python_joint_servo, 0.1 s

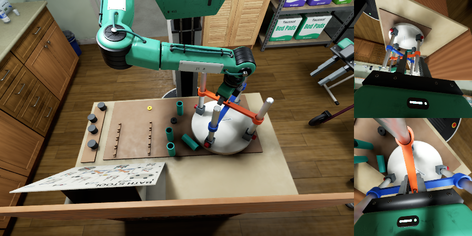R joints 79 4 -100 89 84 -86 38, 480 86 197, -10 -11 -99, -75 66 0, 20. L joints 74 81 -84 103 123 -65 -73, 515 398 315, 8 -63 -77, 99 13 0, 32. Torso joints 777. Base. Camera 916 -107 766, -54 0 -84, 8 100 -5
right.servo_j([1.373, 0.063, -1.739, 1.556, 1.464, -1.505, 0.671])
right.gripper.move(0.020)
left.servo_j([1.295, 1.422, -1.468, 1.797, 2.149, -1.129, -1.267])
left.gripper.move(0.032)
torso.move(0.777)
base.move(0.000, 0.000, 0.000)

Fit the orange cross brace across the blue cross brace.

right.servo_j([1.371, 0.066, -1.738, 1.560, 1.461, -1.498, 0.672])
right.gripper.move(0.037)
